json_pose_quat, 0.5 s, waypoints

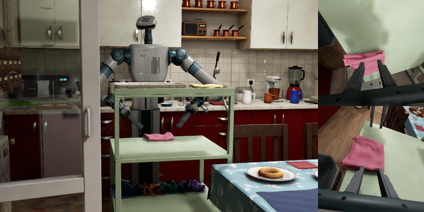R 510 -129 889, 11 73 -67, 99 1 17, 40. L 510 132 889, 12 -65 -75, 99 0 16, 40. Base. Camera 2793 -467 1301, -97 20 -12, 20 98 1
{"right": {"position": [0.510, -0.129, 0.889], "rotation": [0.228, -0.621, -0.672, -0.333], "gripper": 0.040}, "left": {"position": [0.510, 0.132, 0.889], "rotation": [0.299, 0.679, 0.642, -0.193], "gripper": 0.040}, "base": [0.000, 0.000, 0.000]}

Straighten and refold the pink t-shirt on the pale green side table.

{"right": {"position": [0.432, -0.144, 0.866], "rotation": [0.004, -0.481, -0.709, -0.516]}, "left": {"position": [0.431, 0.147, 0.866], "rotation": [0.495, 0.705, 0.508, 0.029]}}
